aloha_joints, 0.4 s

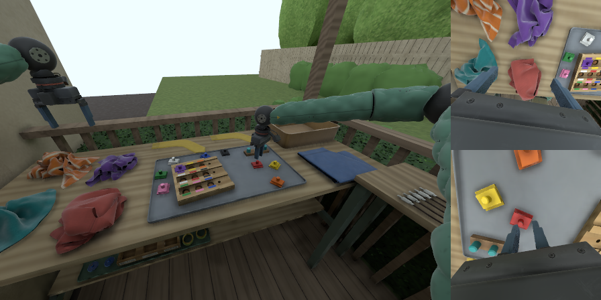R joints 115 51 -121 108 -78 75 13, 747 -282 886, 0 0 -100, -63 78 0, 27. L joints 116 63 -98 99 104 -103 36, 739 451 1107, 0 0 -100, 0 -100 0, 110. Torso joints 530. Camera 146 -13 1314, 84 -14 -53, -16 -99 0
[2.024, 1.102, -1.715, 1.725, 1.812, -1.795, 0.635, 1.00, 2.004, 0.884, -2.108, 1.884, -1.368, 1.302, 0.222, 0.25, 0.530]

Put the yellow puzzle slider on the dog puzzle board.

[2.023, 1.102, -1.715, 1.724, 1.811, -1.794, 0.634, 1.00, 2.006, 0.996, -2.135, 1.860, -1.403, 1.324, 0.014, 0.25, 0.531]
